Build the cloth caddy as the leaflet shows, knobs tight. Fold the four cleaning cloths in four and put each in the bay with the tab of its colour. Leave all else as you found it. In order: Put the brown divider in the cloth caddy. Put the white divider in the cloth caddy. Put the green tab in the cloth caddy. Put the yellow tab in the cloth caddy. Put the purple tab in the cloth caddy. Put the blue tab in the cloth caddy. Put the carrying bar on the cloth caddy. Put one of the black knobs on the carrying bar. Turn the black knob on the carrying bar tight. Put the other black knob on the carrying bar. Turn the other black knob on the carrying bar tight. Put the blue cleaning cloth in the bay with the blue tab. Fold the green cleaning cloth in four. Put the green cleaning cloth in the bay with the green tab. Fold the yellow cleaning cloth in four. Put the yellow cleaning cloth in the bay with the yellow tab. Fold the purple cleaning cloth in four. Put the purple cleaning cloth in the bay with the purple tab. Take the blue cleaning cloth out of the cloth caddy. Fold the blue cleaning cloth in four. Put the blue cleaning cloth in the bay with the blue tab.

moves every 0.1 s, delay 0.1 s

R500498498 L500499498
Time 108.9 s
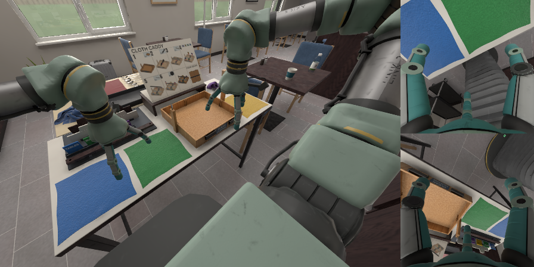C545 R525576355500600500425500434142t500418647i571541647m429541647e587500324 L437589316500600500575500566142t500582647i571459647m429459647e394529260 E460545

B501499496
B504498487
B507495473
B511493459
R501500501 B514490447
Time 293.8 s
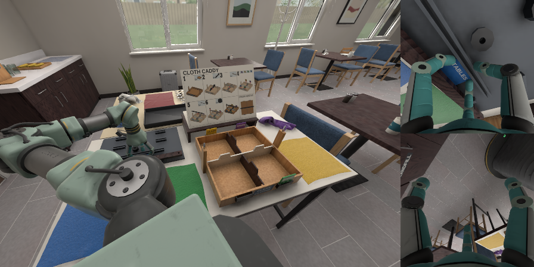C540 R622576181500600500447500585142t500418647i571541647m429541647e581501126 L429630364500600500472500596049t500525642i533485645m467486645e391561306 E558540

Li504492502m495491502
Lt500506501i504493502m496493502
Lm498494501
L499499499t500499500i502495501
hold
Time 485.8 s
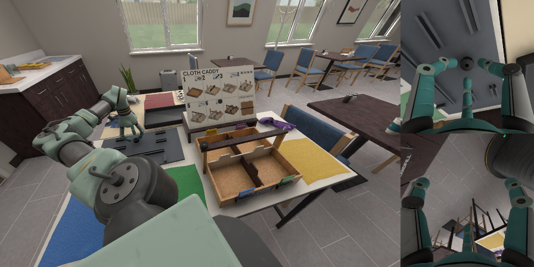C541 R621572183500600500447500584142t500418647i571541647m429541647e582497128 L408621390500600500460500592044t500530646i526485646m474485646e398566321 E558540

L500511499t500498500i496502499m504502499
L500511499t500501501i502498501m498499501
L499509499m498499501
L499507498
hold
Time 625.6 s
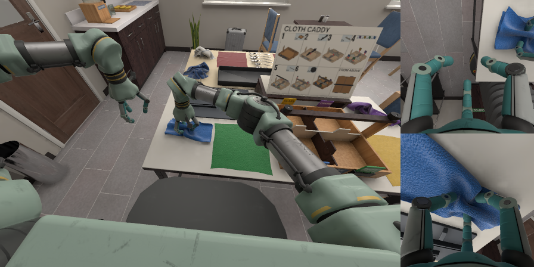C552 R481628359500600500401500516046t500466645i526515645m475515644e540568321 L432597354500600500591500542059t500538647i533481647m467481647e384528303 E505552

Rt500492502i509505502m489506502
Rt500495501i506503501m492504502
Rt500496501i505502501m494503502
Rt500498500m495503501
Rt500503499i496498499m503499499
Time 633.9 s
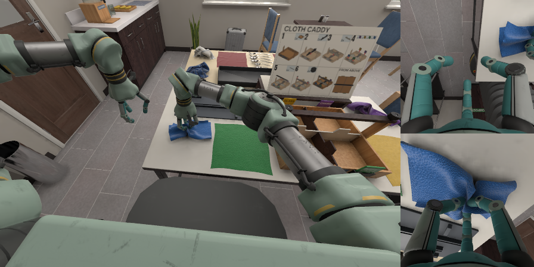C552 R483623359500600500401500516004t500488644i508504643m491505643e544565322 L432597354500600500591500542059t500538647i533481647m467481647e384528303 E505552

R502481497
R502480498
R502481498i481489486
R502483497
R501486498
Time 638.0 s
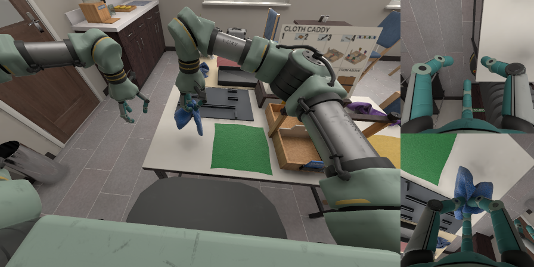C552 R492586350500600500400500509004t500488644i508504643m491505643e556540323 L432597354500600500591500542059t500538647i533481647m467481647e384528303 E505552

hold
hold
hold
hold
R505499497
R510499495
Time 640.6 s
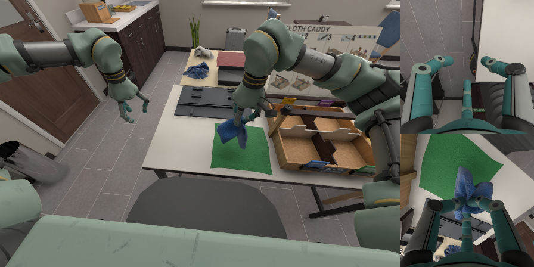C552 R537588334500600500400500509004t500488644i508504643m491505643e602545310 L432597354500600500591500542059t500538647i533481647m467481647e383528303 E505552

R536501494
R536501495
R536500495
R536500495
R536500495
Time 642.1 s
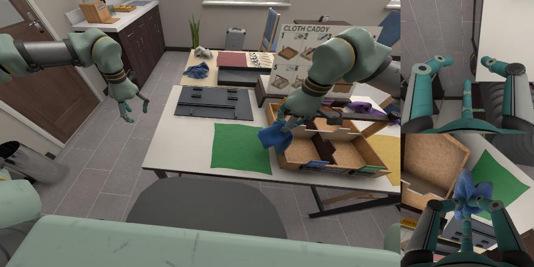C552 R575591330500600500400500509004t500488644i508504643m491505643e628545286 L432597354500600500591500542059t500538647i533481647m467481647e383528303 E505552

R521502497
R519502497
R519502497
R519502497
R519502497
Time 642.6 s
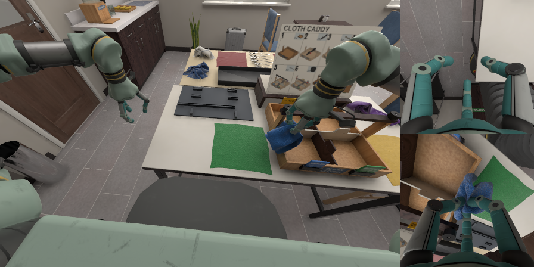C552 R583592329500600500400500509004t500488644i508504643m491505643e632546281 L432597354500600500591500542059t500538647i533481647m467481647e383528303 E505552

R518503497
R517504497
R516505497
R515506497
R514507497
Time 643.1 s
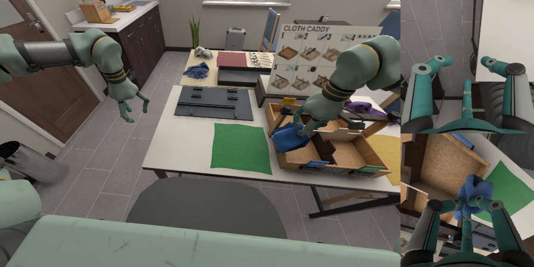C552 R590594328500600500400500509004t500488644i508504643m491505643e635547275 L432597354500600500591500542059t500538647i533481647m467481647e383528303 E505552

R514507497
R514508498
R513508498
R513508498
R513507497
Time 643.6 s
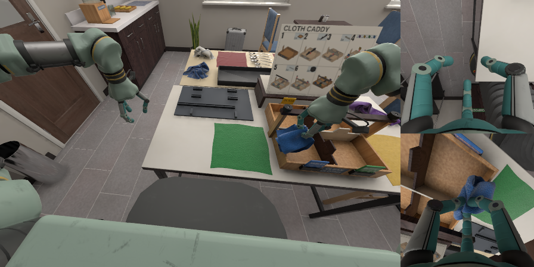C552 R595597328500600500400500509004t500488644i508504643m491505643e637548272 L432597354500600500591500542059t500538647i533481647m467481647e383528303 E505552

R513507497
R513507498
R513508498
R513509498
R512509498
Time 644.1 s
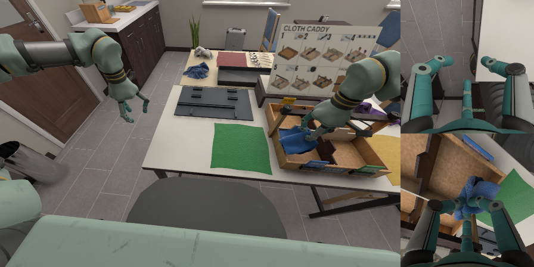C552 R600601327500600500400500509004t500488644i508504643m491505643e638549268 L432597354500600500591500542059t500538647i533481647m467481647e383528303 E505552

R511510498
R510509498
R509509497
R507507498
R505506498
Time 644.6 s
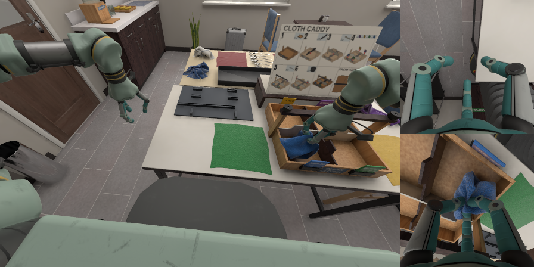C552 R604604327500600500400500509004t500488644i508504643m491505643e639551266 L432597354500600500591500542059t500538647i533481647m467481647e383528303 E505552

R503503499
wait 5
R499499499
R498499499
hold
hold
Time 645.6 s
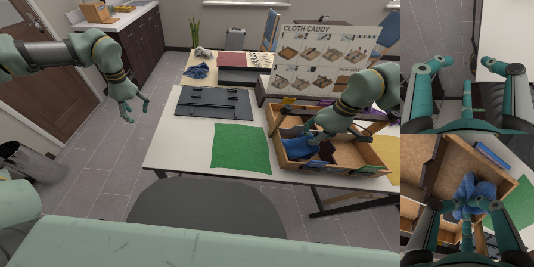C552 R605606327500600500400500509004t500488644i508504643m491505643e639551265 L432597354500600500591500542059t500538647i533481647m467481647e383528303 E505552

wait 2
R500500499
R502502499
R503504499
R505506499
R506507498
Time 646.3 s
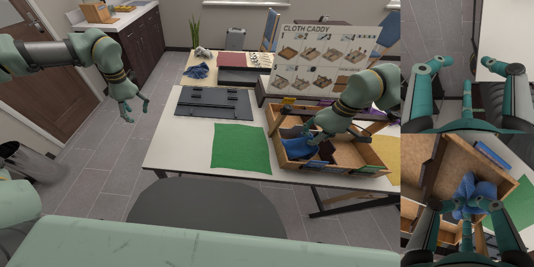C552 R606607327500600500400500509004t500488644i508504643m491505643e639552265 L432597354500600500591500542059t500538647i533481647m467481647e383528303 E505552

R507508498
R508509498
R508510499
R507510499
R506511499
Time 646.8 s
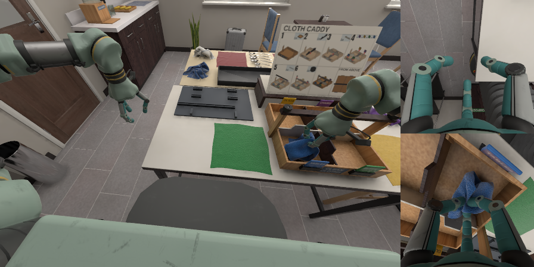C552 R608610327500600500400500509004t500488644i508504643m491505643e640553264 L432597354500600500591500542059t500538647i533481647m467481647e383528303 E505552

R505511499
R504512499
R503512499
R503512499
R502512499
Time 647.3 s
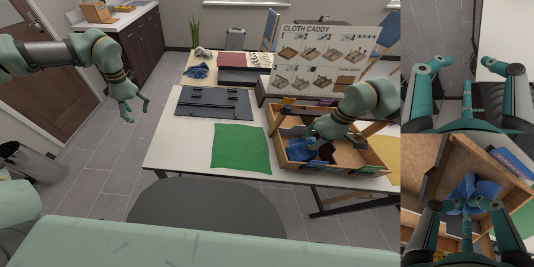C552 R610615327500600500400500509004t500488644i508504643m491505643e640555263 L432597354500600500591500542059t500538647i533481647m467481647e383528303 E505552

R502512499
R502511499
R502510499
R501509499
R501506499
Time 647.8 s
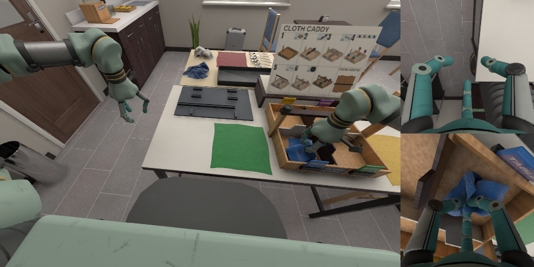C552 R611620327500600500400500509004t500488644i508504643m491505643e640557263 L432597354500600500591500542059t500538647i533481647m467481647e383528303 E505552

hold
R500501499
R500500499
hold
hold
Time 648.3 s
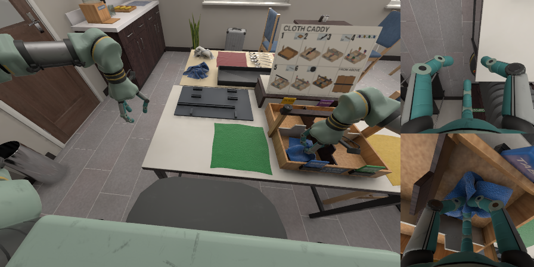C552 R612622327500600500400500509004t500488644i508504643m491505643e640557263 L432597354500600500591500542059t500538647i533481647m467481647e383528303 E505552

hold
Rt500514492i483491488m518490488
Rt500506497i492496496m509496496
Rt500495501i506504502m495503502
Rt500491502i511506503m491506503
R499499499t500490502i512507503m490506503
Rt500494502i508504502m493504502
Rt500498501i503502501m497502501
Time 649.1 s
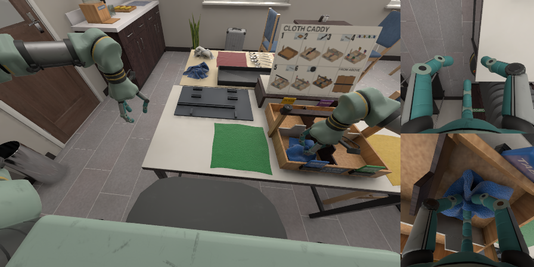C552 R612622327500600500400500509026t500478646i518510646m482510646e640557262 L432597354500600500591500542059t500538647i533481647m467481647e383528303 E505552

hold
R499498499t500498500i502501500m498501500
Ri502501500
R498498499m498501500
hold
Rt500497500i503502500m497502500
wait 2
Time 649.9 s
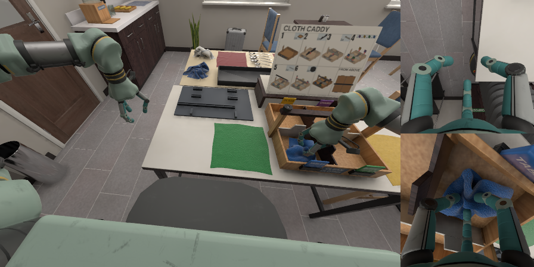C552 R611622327500600500400500509034t500475647i521512646m478512647e640557263 L432597354500600500591500542059t500538647i533481647m467481647e383528303 E505552

hold
R499499499t500496500i503502500m497502500
Ri503502500
hold
hold
Rt500498500i503502500m498501500
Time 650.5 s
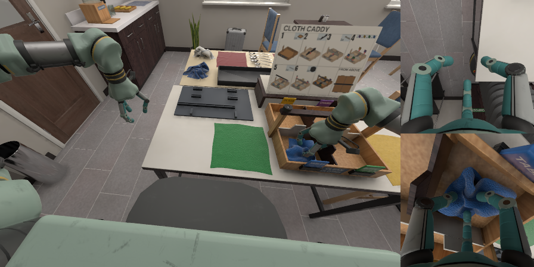C552 R611622327500600500400500509043t500470647i525514646m474515647e640557263 L432597354500600500591500542059t500538647i533481647m467481647e383528303 E505552

R498498499
Ri502501500
hold
hold
hold
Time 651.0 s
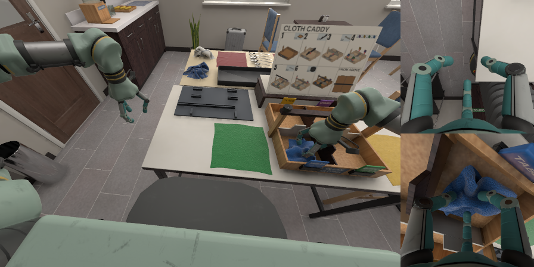C552 R611622327500600500400500509048t500468647i528516646m473516647e640557263 L432597354500600500591500542059t500538647i533481647m467481647e383528303 E505552

R500496499m499500500
R500493499t500498500i501501500m498501500
R499489499
R499485499t500497500i502502500m498501500
R499482499i502501500
R499479499t500498500i503501500m498501500
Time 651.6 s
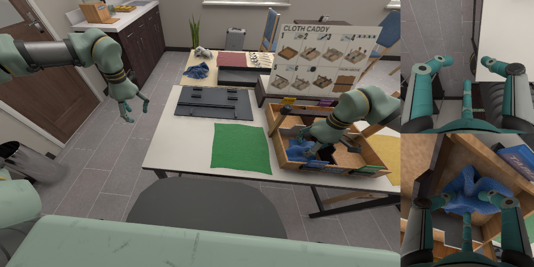C552 R611619327500600500400500509052t500466647i529517646m471517647e640556263 L432597354500600500591500542059t500538647i533481647m467481647e383528303 E505552

R499478499i502501500
R499477499
R499477498m499501500
R500477498t500499500
R500477497
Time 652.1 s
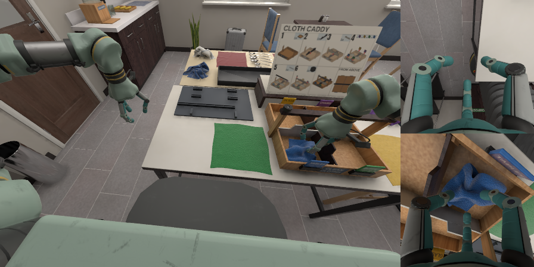C552 R611611327500600500400500509056t500464647i531518646m469518647e640553263 L432597354500600500591500542059t500538647i533481647m467481647e383528303 E505552

R500477497i501501500
R499477497m499500500
R499477497t500499500
R499477497
R499477497i501500500m499501500
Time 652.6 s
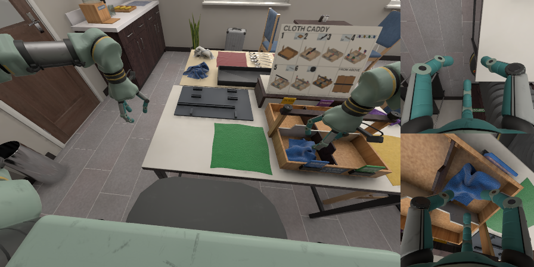C552 R611603326500600500400500509058t500463647i532519646m468518647e640550263 L432597354500600500591500542059t500538647i533481647m467481647e383528303 E505552

R499478497
R499480497
R499483497
R499487497
R500491498
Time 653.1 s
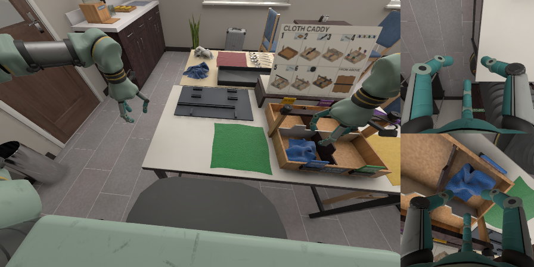C552 R610596326500600500400500509059t500462647i533519646m467519647e640548263 L432597354500600500591500542059t500538647i533481647m467481647e383528303 E505552

hold
hold
hold
R499498499
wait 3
R496499498500498500500 L504500496500499500500
R492500496500495500500 L510501493500497500500
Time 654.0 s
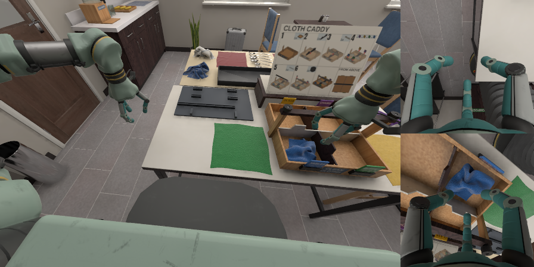C552 R610594325500600500400500509059t500462647i533519646m467519647e640547263 L432597354500600500591500542059t500538647i533481647m467481647e383528303 E505552

R487501494500491500500 L519502489500494500500
R483502493500487500500 L525503486500491500500
R478502491500484500500 L531504483500489500500
R475503490500481500500 L536505481500487500500
R472503489500479500500 L539506480500486500500e518500516
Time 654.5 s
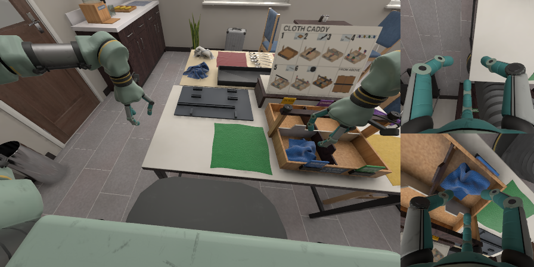C552 R606595324500600500400500498059t500462647i533519646m467519647e640547263 L438598351500600500587500549059t500538647i533481647m467481647e385528305 E505552

R471504489500478500500 L540506479500485500500
R471504488500478500500 L541506479500485500500
R471504488500478501500 L541506478500485500500
R471504488500479501500 L541506478500486499500
R471503489500479500500 L541506478500486499500
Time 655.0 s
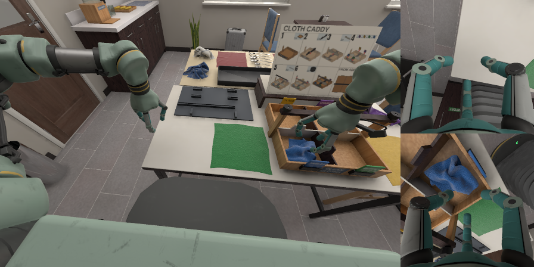C552 R595597319500600500405500468059t500462647i533519646m467519647e639548266 L455601343499600500575501566059t500538647i533481647m467481647e394529313 E505552

R470503489500478500500 L541506478500486499500
R470503488500478500500 L541506478500485500500
R470504488500478500500 L541507478500485500500
R471504488500478500500 L541506478500485500500
R471504488500478500500e493499516 L541507478500485500500
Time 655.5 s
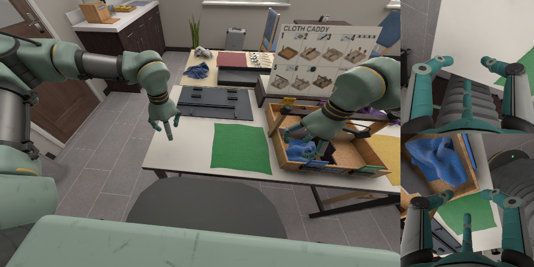C552 R585599316500600500417500445059t500462647i533519646m467519647e637548270 L469603336500600500563500577059t500538647i533481647m467481647e402531319 E505552

R472505489500478500500e492499517 L541506479501485500500
R474508490500478500500e493501516 L541507478501485500500
R477511490500478500500e492503515 L541507479500486499500
R480515491500478501500 L541509479500485499500
R482518491500478501500 L540511479500485499500
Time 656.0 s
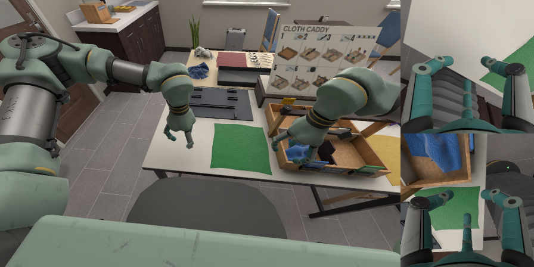C552 R575602312500600500436500423059t500462647i533519646m467519647e634549276 L485606328500600500547500588059t500538647i533481647m467481647e416534326 E505552

R484520493500479501500 L540513479500485500500
R485521493500479500500 L539514479500485500500
R485522493500479500500 L539515479500484500500
R485522492500478500500 L538514479500484500500
R485521493500478500500 L538514479500484499500
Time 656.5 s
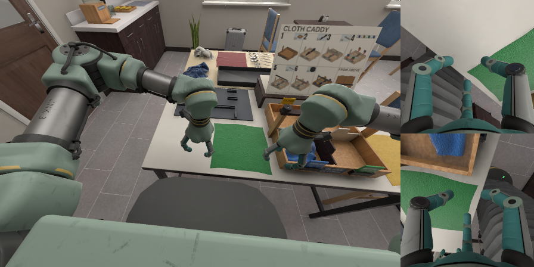C552 R569610310500600500459500409059t500462647i533519646m467519647e632552279 L500611321500600500529500596059t500538647i533481647m467481647e432540331 E505552

R487520493500479500500 L537514480500485499500
R489519494500482500500 L533515482500486499500
R491518495501487500500 L528515485501488500500
R494517496 L520515488
R496515497 L512514492501495500500
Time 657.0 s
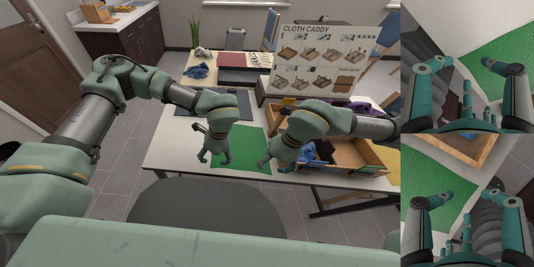C552 R564618307500600500484500401059t500462647i533519646m467519647e630556283 L514617314500600500510500600059t500538647i533481647m467481647e447547332 E505552

R497514498 L506514495
R498513499500499500500 L502514498
R498512500 L500513499
R499510499 L499512499
R499508499 L499510499
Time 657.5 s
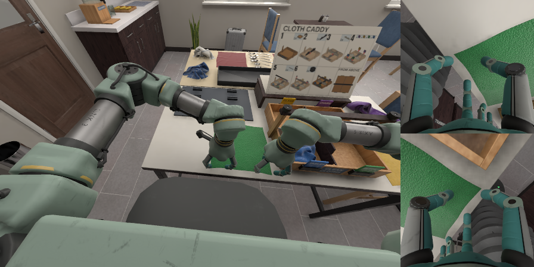C552 R564624307500600500487500401059t500462647i533519646m467519647e629560283 L517624312500600500505500600059t500538647i533481647m467481647e452552332 E505552

R499506499 L499508499
hold
hold
R499500499
hold
